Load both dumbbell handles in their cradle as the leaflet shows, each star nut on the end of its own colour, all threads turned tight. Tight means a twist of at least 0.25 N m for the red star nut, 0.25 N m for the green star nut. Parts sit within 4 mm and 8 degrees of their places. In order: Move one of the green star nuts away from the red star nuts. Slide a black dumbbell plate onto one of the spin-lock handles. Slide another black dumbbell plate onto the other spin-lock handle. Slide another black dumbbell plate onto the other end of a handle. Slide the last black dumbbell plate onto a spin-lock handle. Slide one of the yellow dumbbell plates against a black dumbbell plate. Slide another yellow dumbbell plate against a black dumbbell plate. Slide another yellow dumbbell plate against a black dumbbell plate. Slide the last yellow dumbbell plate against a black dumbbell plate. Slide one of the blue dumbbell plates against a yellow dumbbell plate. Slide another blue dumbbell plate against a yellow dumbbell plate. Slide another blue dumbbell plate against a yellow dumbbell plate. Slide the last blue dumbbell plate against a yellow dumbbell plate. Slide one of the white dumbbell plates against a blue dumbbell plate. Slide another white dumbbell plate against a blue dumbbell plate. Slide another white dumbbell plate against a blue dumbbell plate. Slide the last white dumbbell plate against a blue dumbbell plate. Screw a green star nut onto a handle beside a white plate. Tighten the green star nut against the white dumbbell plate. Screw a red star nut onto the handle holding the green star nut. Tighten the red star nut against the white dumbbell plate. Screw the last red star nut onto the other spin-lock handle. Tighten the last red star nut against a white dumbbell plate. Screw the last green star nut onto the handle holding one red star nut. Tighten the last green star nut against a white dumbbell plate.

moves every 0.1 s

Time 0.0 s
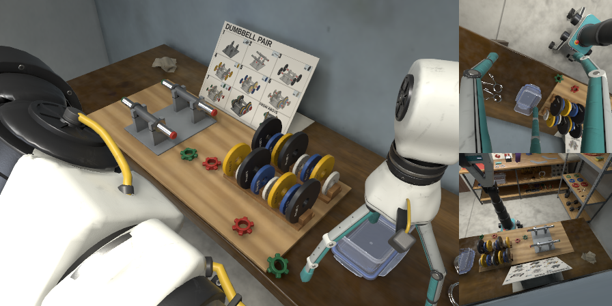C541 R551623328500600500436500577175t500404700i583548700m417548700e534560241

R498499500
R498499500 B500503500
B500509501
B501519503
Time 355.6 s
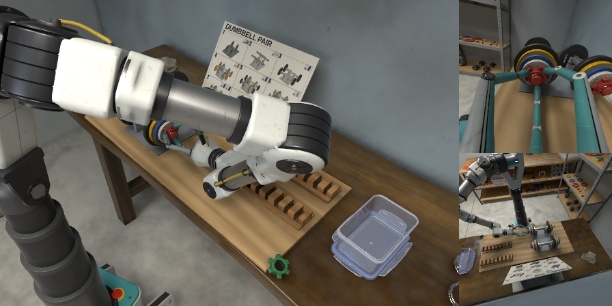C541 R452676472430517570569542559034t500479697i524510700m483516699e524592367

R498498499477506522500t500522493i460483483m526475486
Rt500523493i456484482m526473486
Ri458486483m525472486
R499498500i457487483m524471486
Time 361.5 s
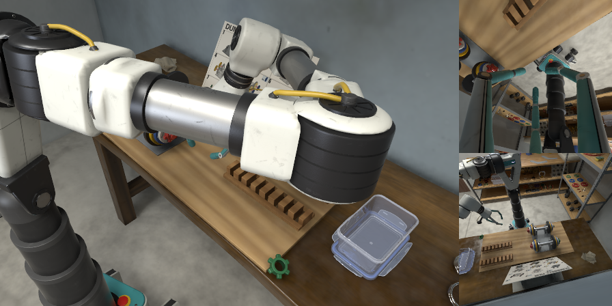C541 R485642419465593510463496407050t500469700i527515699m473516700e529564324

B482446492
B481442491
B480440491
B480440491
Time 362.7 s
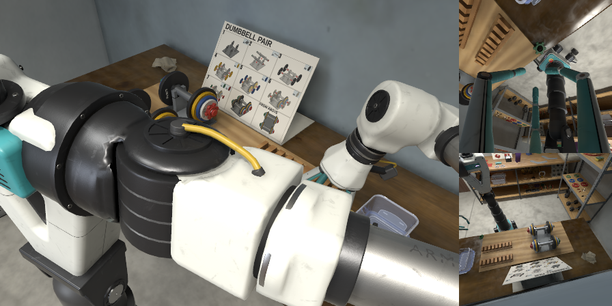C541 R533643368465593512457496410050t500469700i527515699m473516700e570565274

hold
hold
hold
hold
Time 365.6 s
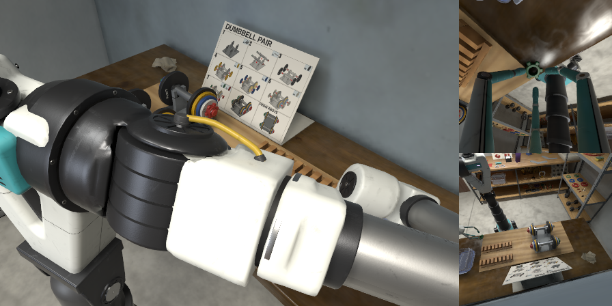C541 R532683368467594513456497410050t500469700i527515699m473516700e573573282

R490521507499502496500
R488525509499502496500t500503500i498499500m503498500
R490525508499501497500t500509500i493496500m508495500e505511521
R492521506t500502499i498499499m503498499
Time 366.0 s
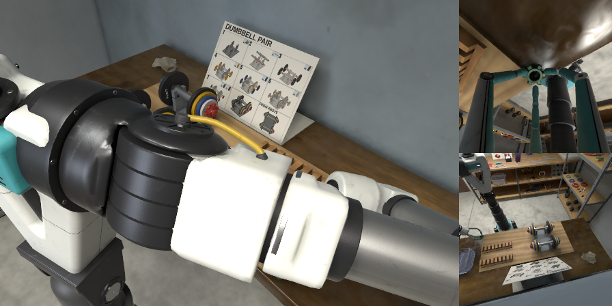C541 R529691370471595512454497411038t500475700i523513699m478513700e575577288

R495513504t500506499i491495498m508495498
Rt500500501i497498500m501500500
Rt500499500i500500501
Rt500504498i494497498m507496498
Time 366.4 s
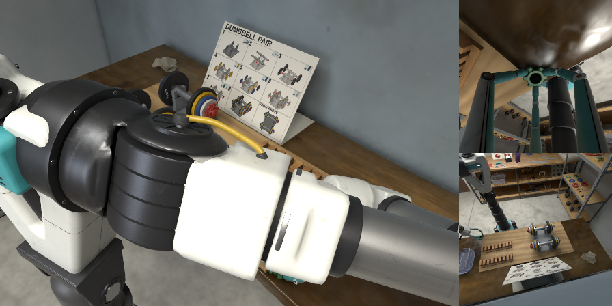C541 R528693371471595512454497411038t500474699i522513700m478513700e575578291

Rt500510497i487493496m514492496
Rt500513496i483491494m517490494
R498497499t500511497
R498488499
R498474500
R499453500
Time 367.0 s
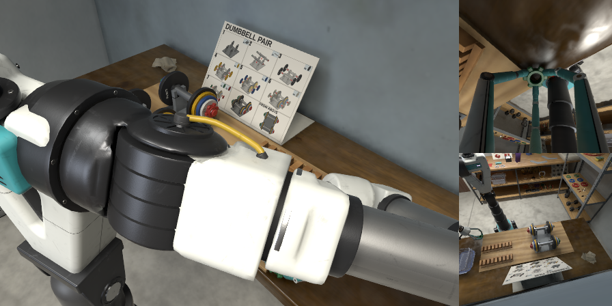C541 R528691371471595512454497411035t500476698i521512699m480512699e575577290

R499435500
R499421500
R498413500
R498412500
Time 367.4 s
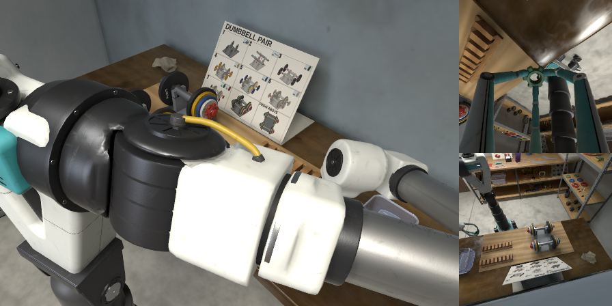C541 R528669371472595512454498411035t500476698i521512699m479512699e574570283

R498416499
R498430499
R498446499
R498466499
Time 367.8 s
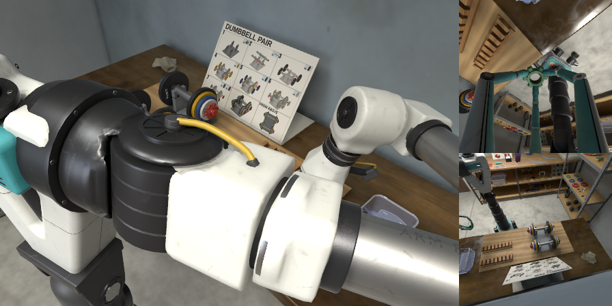C541 R528646371472595512454498411035t500476698i521512699m479512699e572566278

hold
hold
hold
hold
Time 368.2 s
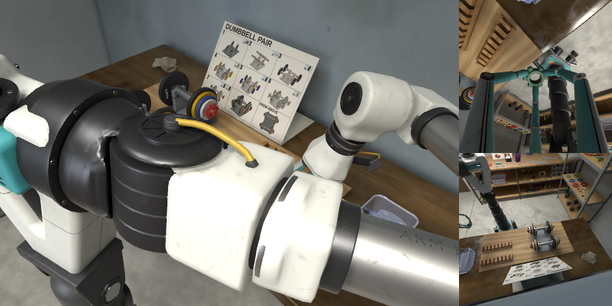C541 R528642371471595512454497411035t500476698i521512699m479512699e572565277

hold
hold
B503503503
B506508506
B510514508
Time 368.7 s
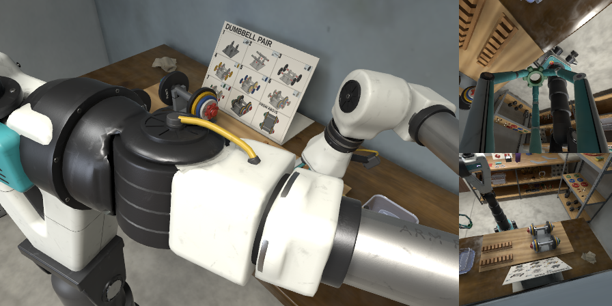C541 R527642374471595512455497411035t500476698i521512699m479512699e572565280

B513519511
Rm517491494 B516523514
B519526517
B522530519
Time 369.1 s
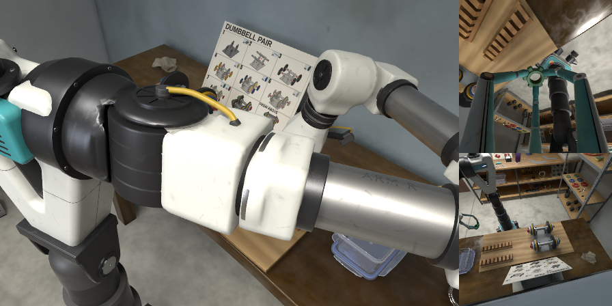C541 R519642389471595510459497409035t500476698i521512699m480512699e569565296

B525534522
B527539525
B529542527
B532546528
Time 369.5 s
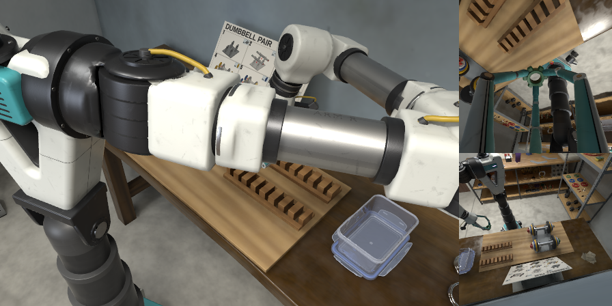C541 R506642413470595508466497406035t500476698i521512699m480512699e563565323

B534549530
B536552533
B537554535
R498498500 B539556536
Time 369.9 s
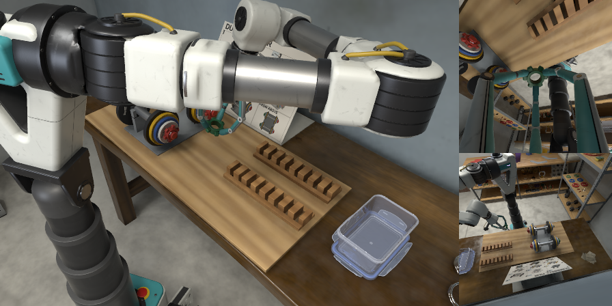C541 R486642444469595505475497403035t500476698i521512699m480512699e551565359

B540558537
B542560538
B542562538
B543563539
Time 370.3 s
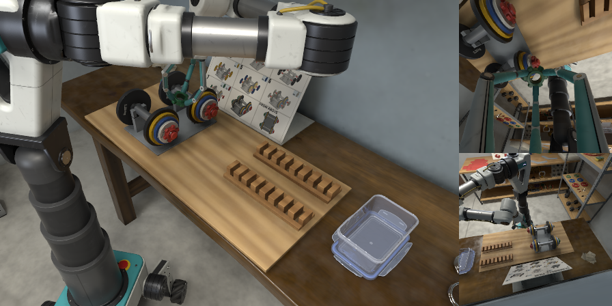C541 R459642476469595502486497401035t500476698i521512699m480512699e533565398

B543564540
B544563540
Ri483493495 B543563540
B543563539
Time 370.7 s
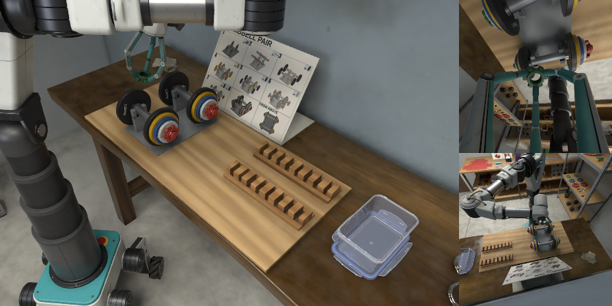C541 R426642507469595498498497400035t500476698i521512699m480512699e510565438

B542562539
B542561538
B541560538
B540558536
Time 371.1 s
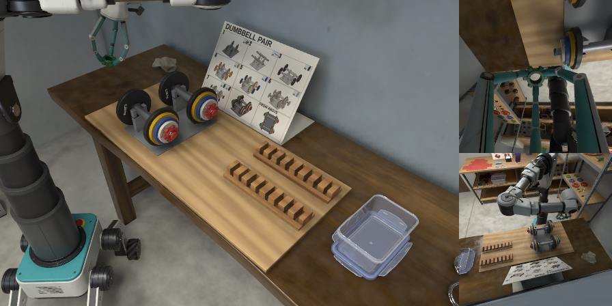C541 R392642532469595494509497400035t500476698i521512699m480512699e483565473

B538555535
B536553533
B534550532
B533547530
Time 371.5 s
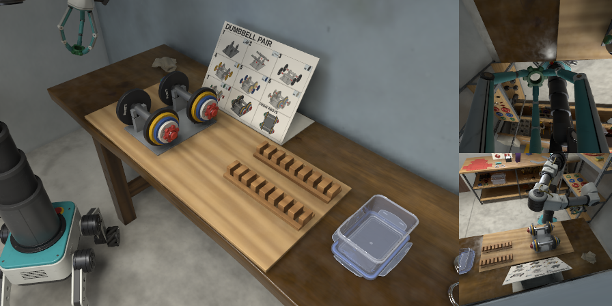C541 R361642550470595492519497402035t500476698i521512699m480512699e456565501

B531544528
B528540526
B525536523
B523533520
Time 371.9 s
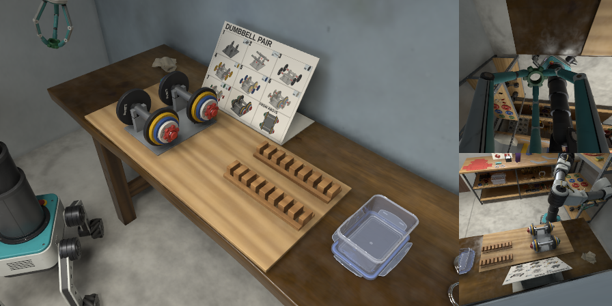C541 R336642562471595489526497403035t500476698i521512699m480512699e434565521

B520529518
B517524516
B514519513
B511515510
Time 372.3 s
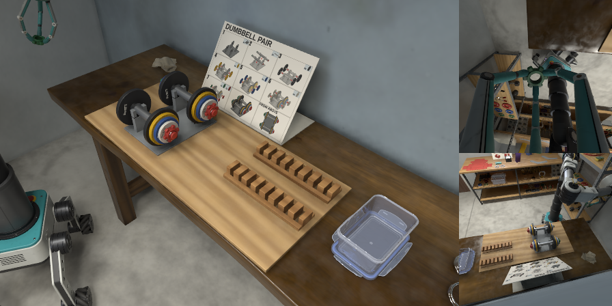C541 R321642569471595488530497405035t500476698i521512699m480512699e420565532

B508511507
B505506504
hold
hold
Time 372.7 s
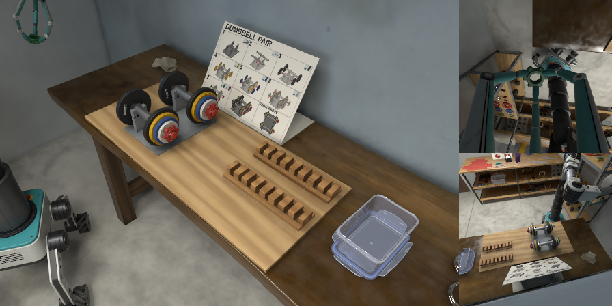C541 R318642570472595488531497405035t500476698i521512699m480512699e415565535

hold
hold
Ri484492495m518492494
hold
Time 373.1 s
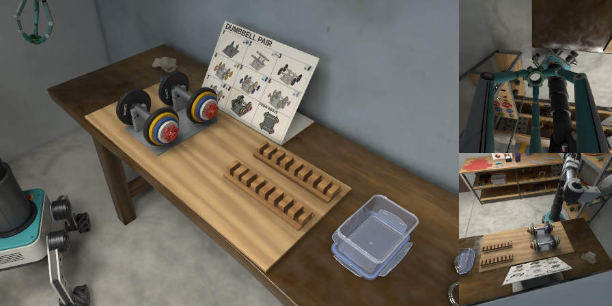C541 R318642570471595488531497405035t500476698i521512699m480513699e415565535

hold
hold
hold
R503494497500494499500
R509490494499487498500
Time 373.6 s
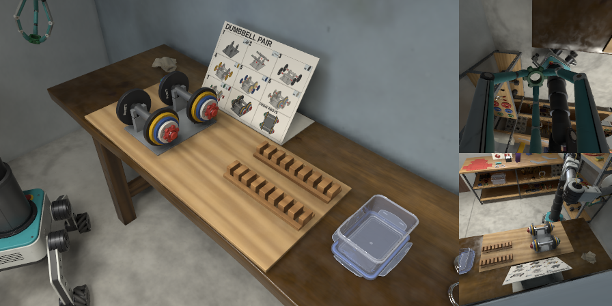C541 R319641570472595487534497406035t500476698i521512699m480513699e415565536

R517491491498473496500
R523496488496461494500
R529502485493450494500
R533508483490444495500
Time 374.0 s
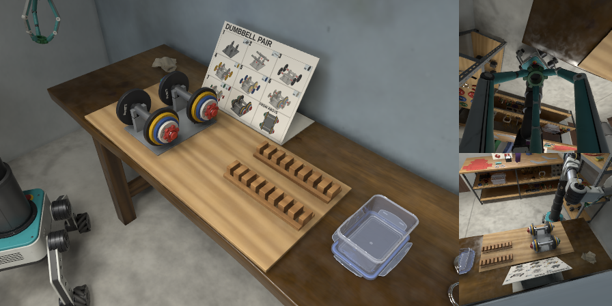C541 R327641566486595474569491428035t500476698i521512699m480513699e414566539

R536512481487442498500
R538515480484441501500t500510498i483493495m517490494
R540517479481442503500
R540519479478443505500
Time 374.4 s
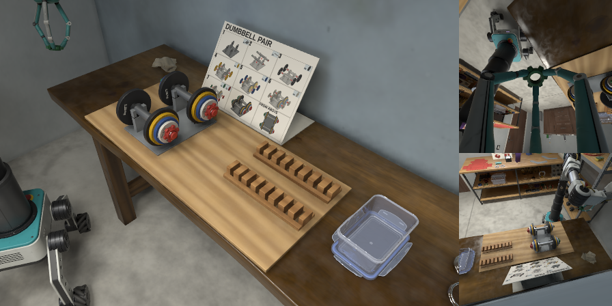C541 R341645559508589456597484485035t500476698i521512699m480512699e411569545

R541522478474444508500e491509515
R541523478471446510500e490511515
R541524477468448512500
R542525476466451514500
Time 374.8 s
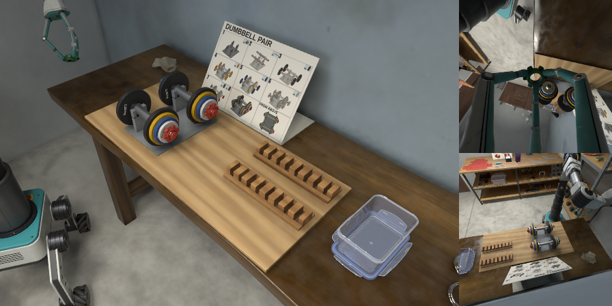C541 R356652551530575441590499544035t500476699i521512699m480512699e407573550

R543527475463454515500
R543528474460456517500e489517512
R543529474457459518500e486515516
R544530473455462519500e484511519
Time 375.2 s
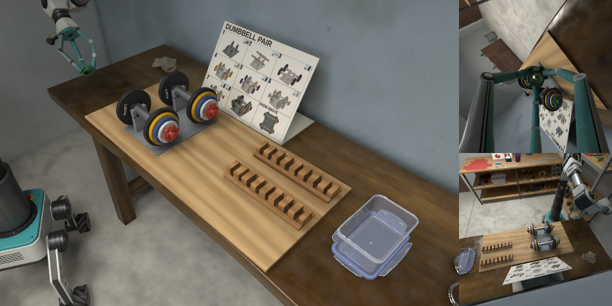C541 R371660543550553431557539572035t500476699i521512699m480512699e403578554

R545531472453466520500e482513520
R546531471451470520500e480519519
R546532471451474520500e480525516
R544531471453479519500e480529512
